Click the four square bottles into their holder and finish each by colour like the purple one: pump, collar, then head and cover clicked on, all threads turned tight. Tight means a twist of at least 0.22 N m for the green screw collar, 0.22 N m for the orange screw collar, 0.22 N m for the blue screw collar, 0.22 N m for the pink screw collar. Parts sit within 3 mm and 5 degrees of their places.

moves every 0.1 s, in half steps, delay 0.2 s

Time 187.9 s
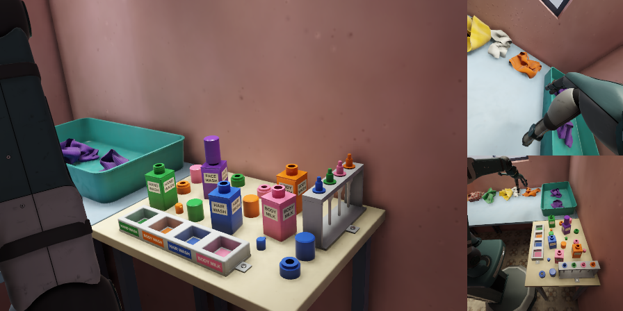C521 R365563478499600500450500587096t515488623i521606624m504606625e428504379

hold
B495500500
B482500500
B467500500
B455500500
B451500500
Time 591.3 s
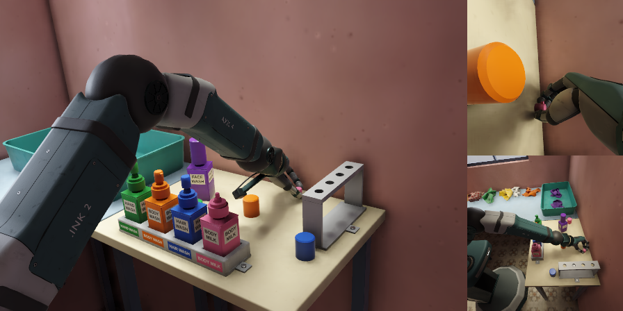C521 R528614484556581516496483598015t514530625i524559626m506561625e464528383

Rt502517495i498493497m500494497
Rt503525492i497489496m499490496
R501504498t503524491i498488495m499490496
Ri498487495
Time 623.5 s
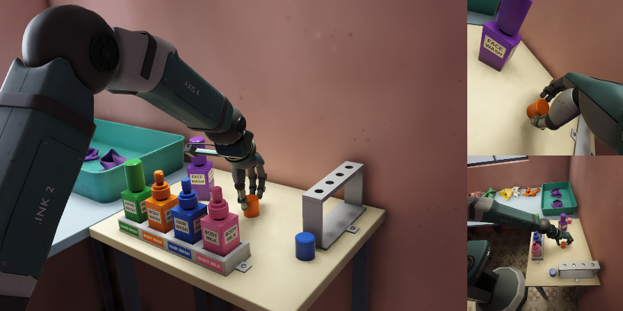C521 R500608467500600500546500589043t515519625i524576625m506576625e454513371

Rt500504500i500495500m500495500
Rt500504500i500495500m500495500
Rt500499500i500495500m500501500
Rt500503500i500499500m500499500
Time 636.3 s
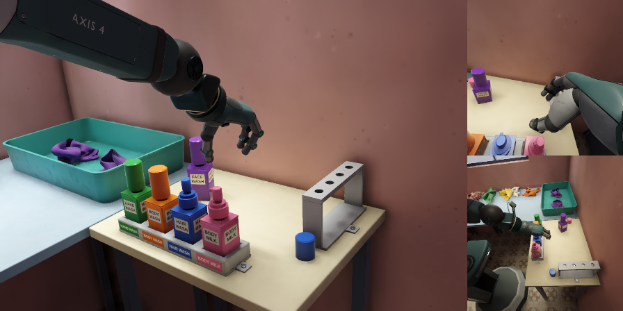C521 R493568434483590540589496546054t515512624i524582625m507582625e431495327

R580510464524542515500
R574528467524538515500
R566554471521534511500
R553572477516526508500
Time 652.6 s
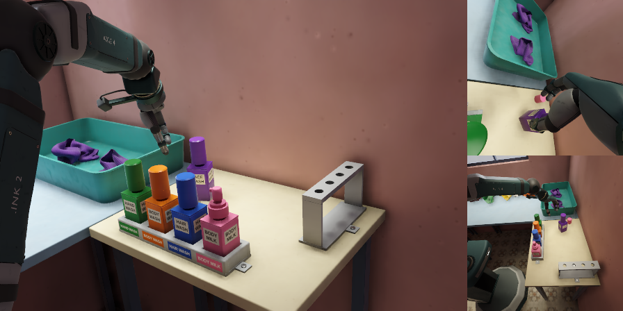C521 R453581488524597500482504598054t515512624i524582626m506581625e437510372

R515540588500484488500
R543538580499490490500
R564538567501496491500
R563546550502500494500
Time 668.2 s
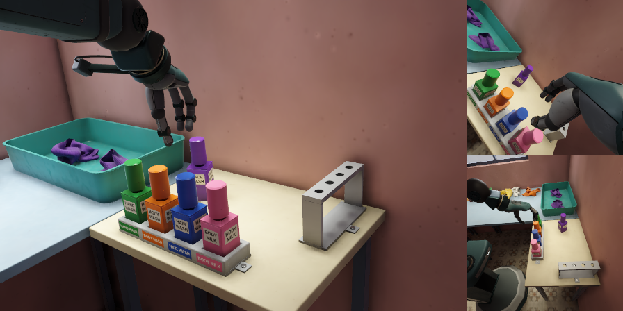C521 R470555432505599511537488592044t515517625i524576625m507577625e427495317

R499502502
R500502500
hold
hold
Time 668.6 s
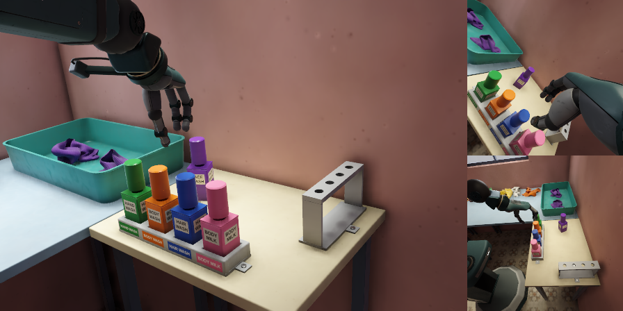C521 R469556432505599511537488592044t515517625i524576625m507577625e427495317

hold
hold
hold
hold
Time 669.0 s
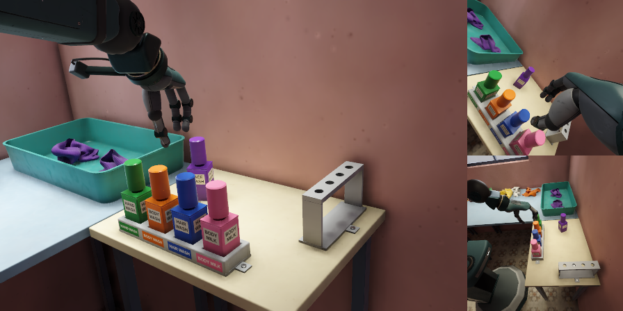C521 R468556432504599511537488592044t515517625i524576625m507577625e427495317

hold
hold
hold
hold
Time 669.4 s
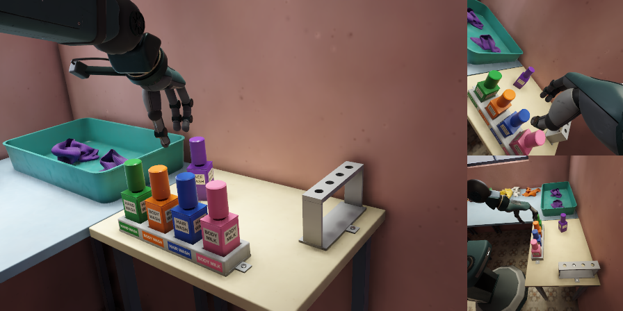C521 R468556432504599511537488592044t515517625i524576625m507577625e427495317

done
